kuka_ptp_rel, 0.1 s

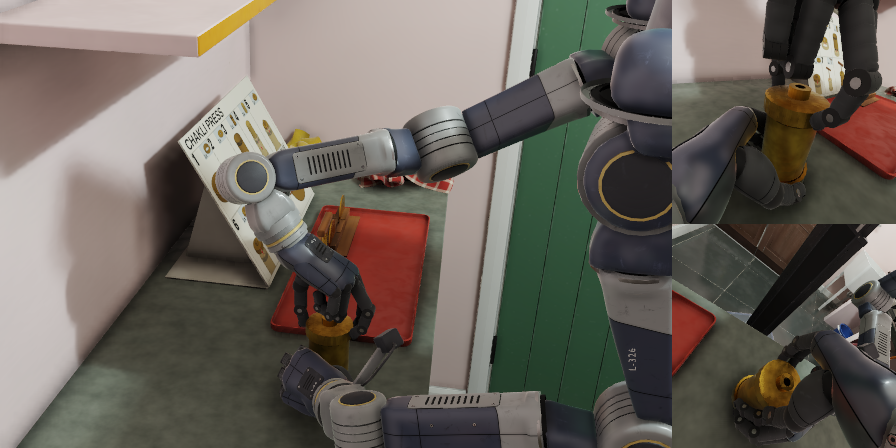R joints -19 66 -53 32 72 -115 -136, 432 60 914, 0 0 -100, -100 -9 0, 58, tips 16 10 125, 24 83 125, 7 83 125, -10 40 62, -21 40 56. L joints -3 -7 10 83 75 -57 -39, 429 58 825, 1 -79 -61, -96 17 -23, 59, tips 15 -9 124, 21 -81 125, 4 -85 125, -12 -82 122, -27 -80 109. Torso joints 639. Base. Camera 121 926 1511, 30 -85 -44, -94 -35 3

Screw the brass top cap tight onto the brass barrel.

R: PTP_REL {A1 2.03, A2 -1.67, A3 1.98, A4 2.83, A5 0.35, A6 1.68, A7 6.57}
R: GRIP(43.3)
R: SET_thumb({thumb_x -0.2, thumb_y -2.5, thumb_z 0.6})
R: SET_index({index_x -0.3, index_y 2.4, index_z 0.2})
R: SET_middle({middle_x -0.6, middle_y 1.6, middle_z 0.9})
R: SET_ring({ring_x 0.0, ring_y 0.0, ring_z -1.6})
L: GRIP(43.3)
